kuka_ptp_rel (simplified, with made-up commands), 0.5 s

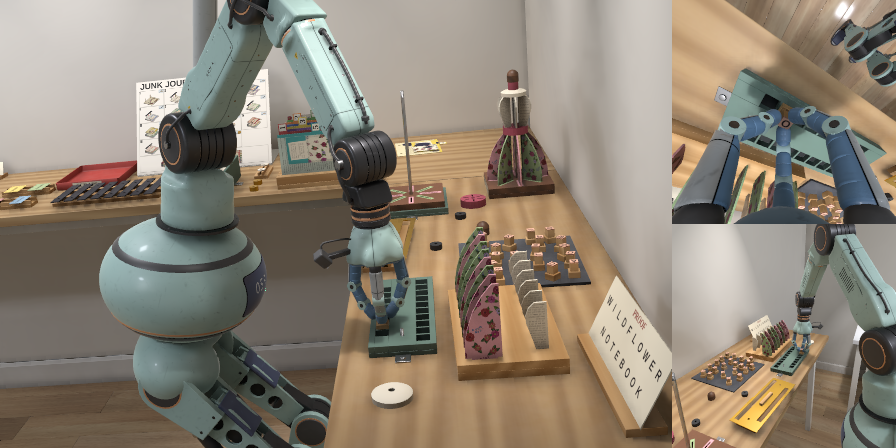R joints 43 31 103 11 39 -146, 342 -338 46, 0 0 -100, -9 100 0, 11, tips 0 -12 147, 13 7 147, -12 6 147. Torso joints 228. Base. Camera 525 -1549 604, -18 93 -31, 98 16 -11

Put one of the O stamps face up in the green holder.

PTP_REL {A1 -0.05, A2 0.74, A3 0.07, A4 0.18, A5 -0.79, A6 -0.19}
GRIP(0.0)
